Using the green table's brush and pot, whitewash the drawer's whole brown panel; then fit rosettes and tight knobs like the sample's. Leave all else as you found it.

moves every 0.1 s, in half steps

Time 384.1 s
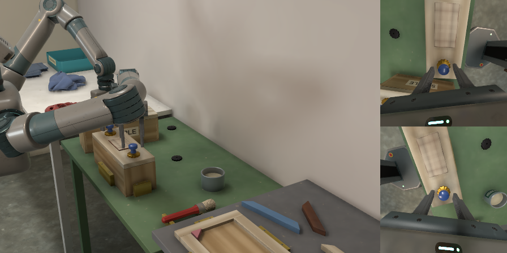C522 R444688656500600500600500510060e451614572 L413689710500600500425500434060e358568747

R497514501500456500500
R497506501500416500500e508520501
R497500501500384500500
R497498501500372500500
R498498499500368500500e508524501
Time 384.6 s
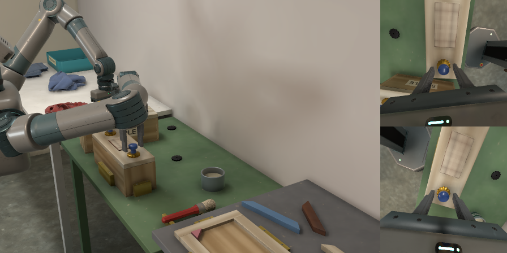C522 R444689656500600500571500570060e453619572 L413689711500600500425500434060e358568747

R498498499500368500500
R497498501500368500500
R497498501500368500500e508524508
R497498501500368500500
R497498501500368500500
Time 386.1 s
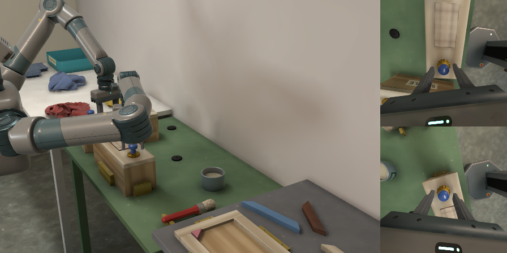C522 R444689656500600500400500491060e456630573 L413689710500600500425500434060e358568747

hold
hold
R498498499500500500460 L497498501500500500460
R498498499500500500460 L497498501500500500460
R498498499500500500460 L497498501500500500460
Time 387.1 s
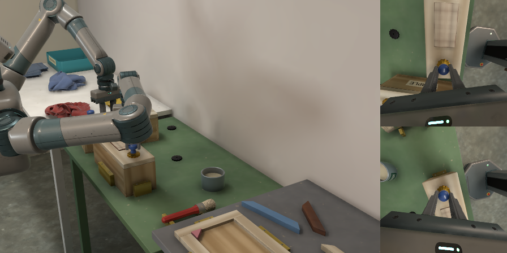C522 R444689656500600500400500494033e456630573 L413689711500600500423500436033e358568747

R496500498500558500500 L496500498498558499500
R496502498500594500500e497488497 L496502498498594499500e512540555
R496502498500622500500 L496502498500622500500
R496502498500636500500 L496502498500638500500
R496502498500640500500e494480498 L496502498500642500500e518566571
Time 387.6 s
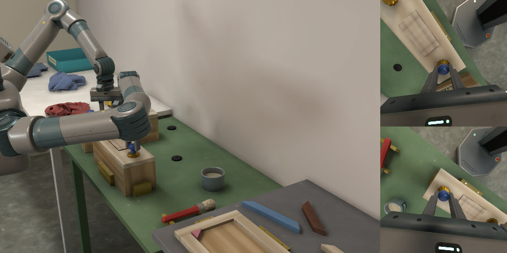C522 R444689656500600500424500564033e455628572 L413689710500600501400500506033e359575758

R496502498500642500500 L498502499499642502500
R496502498500642500500 L498502499499642502500e517564557
R496502498500642500500 L498502499499642502500
R496502498500642500500e495478502 L496502498499644502500e517560546
R496502498500642500500 L496502500499644502500
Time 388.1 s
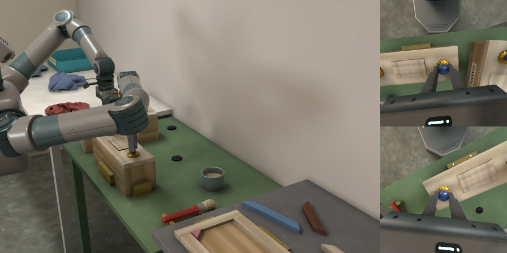C522 R444689656500600500517500598033e454623572 L413690710500600500455500590033e362588770

R496502500500642500500e493474501 L496502500499642502500e517558537
R496502500500642500500 L496502500499642502500
R496502500500642500500 L496502500500642500500e516554529
R497502501500642500500 L496502500499644502500
R497502501500642500500e492474503 L496502500500644500500e515550521
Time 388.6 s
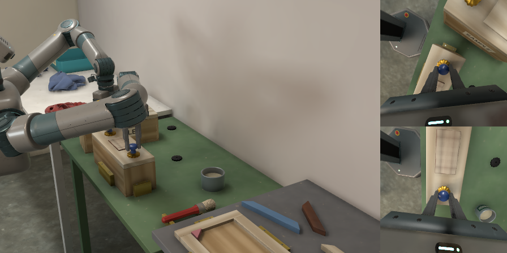C522 R444689656500600500594500534033e452618572 L413690710500600500555500583033e365599777

R497502501500642500500 L497502503500642500500
R497502501500642500500 L497502503500642500500
R497502501500642500500e492474503 L497502503502642501500e515548517
R497502501500642500500 L497502503502642501500
R497502501500642500500e490470504 L497502503500644500500e512540512
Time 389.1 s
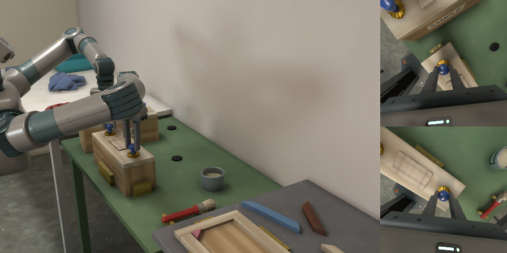C522 R444690656500600500577500436033e450612572 L413690710500600500600500494033e367608781

R497502501500642500500 L497502503500644500500
R499502502500642500500 L498502504500642500500
R500502500500642500500e489470506 L498504504500642500500e511540509
R500502500500642500500 L499504502500642500500
R500502500500642500500 L499504502501642498500
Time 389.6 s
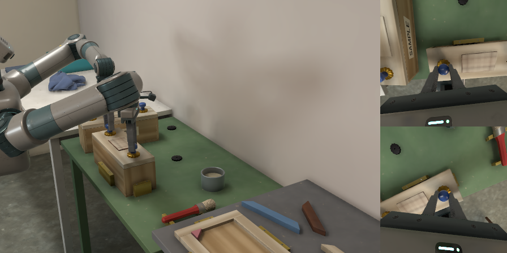C522 R444690656500600500483500401033e448605573 L413690710500600500545500411033e369616783

R500502500500642500500e485468509 L499504502500642500500e510540508
R498502499501642498500 L499504502500644500500
R498502499501642498500 L499504502500644500500e508538508
R498502499500616500500 L499504502500618500500
R498502499500572500500 L499504502500572500500
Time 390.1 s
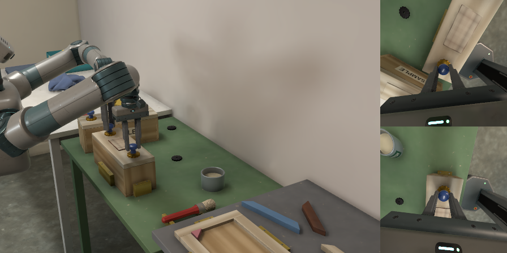C522 R444690656500600500409500459033e444598575 L413690710500600500452500412033e371623784

L500504500500532500500
hold
hold
hold
R498502499500480500511 L500502500498482499511
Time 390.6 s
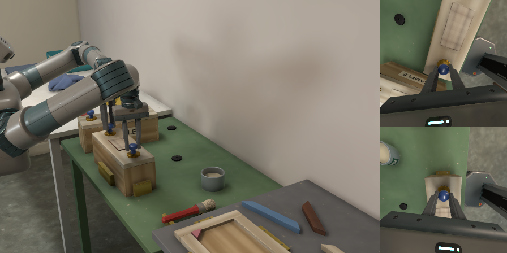C522 R444690656500600500406500466033e444597575 L413690710500600500445500416038e372624784

R498502499500456500500 L500502500500458500500
R498502499501420498500e510522496 L497500501500422500500e494482500
R498498499501390498500 L496498498501390498500
R496498498501370498500 L496498500501370498500e491466496
R498498499500362500500 L498498499500362500500
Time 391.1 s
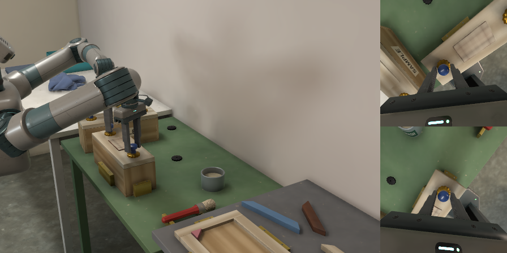C522 R444690656500600500449500414044e446601574 L413690710500600500510500401044e370621784

R500498500500360500500e517534496 L499498502500360500500e492466492
R499498502500358500500 L498498499500358500500
R497498501500358500500 L497498501500358500500e490464492
R496498498500358500500 L496498498500358500500
R498498499500358500500e514532497 L497498501500360500500
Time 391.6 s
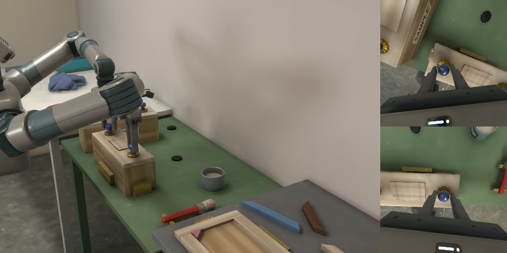C522 R444690656500600500549500413044e449609572 L413690710500600500591500459044e368613782

R498498499500360500500 L498498499500360500500
R497498501500360500500 L498498499500358500500e493462486
R497500501500360500500 L497498501500358500500
R497498501500358500500e509528499 L497498501500358500500e491458481
R498498499500358500500 L498498499500360500500
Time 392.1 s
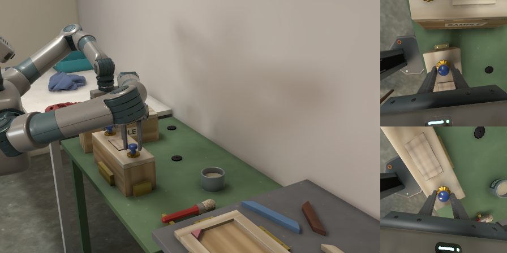C522 R444690656500600500600500499044e451615572 L413690711500600500581500558044e366605779

R498498499500358500500 L498498499500360500500e492456477
R498498499500358500500 L498498499500358500500
R497498501500360500500e508526501 L497498501500358500500e491454475
R498498499500360500500 L497498501500358500500
R497498501500360500500e507522503 L497498501500360500500e490452467
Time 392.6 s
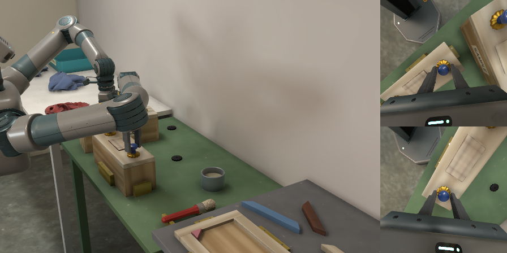C522 R444690656500600500551500586044e453621572 L413690710500600500490500600044e364594774

R497498501500358500500 L498498499500360500500
R497498501500358500500 L498498499500360500500
R498498499500358500500e507524503 L498498499500358500500e489450459
R498498499500358500500 L497498501500358500500
R498498499500366500500 L497496501500366500500e489446450
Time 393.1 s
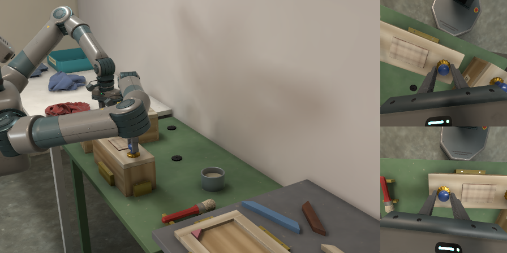C522 R444690656499600500451500587044e454626572 L413690710500600500409500542044e362583766

R497498501500406500500 L497496501500406500500
R497498501501450498500 L497498501500450500500
hold
R497498501
hold
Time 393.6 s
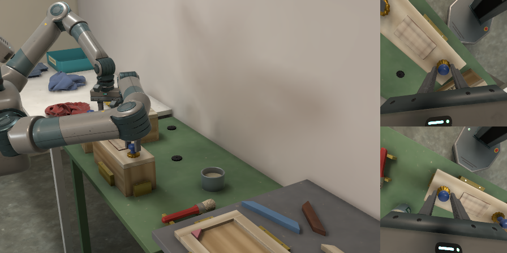C522 R444690656500600500426500568044e455628572 L413690710499600500401500511044e360578761

hold
R498498499500520500460 L498498499501520498460
R498498499500542500460 L498498499501542498460
R498498499500580500490e497486503 L497498501500578500461
R498498499500610500490 L497500501500610500500
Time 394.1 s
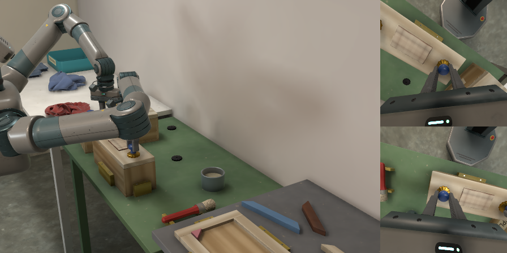C522 R444690656500600500449500586033e455627572 L413690710500600500408500539033e361581763

R498498499499632502490e495476502 L497500501500630500500e515556547
R498498499499640502500 L497500501500638500500
R498500499500642500500 L497500501500640500500e513556540
R498500499500642500500e494478504 L497500501500642500500
R498500499500642500500 L497500501500642500500
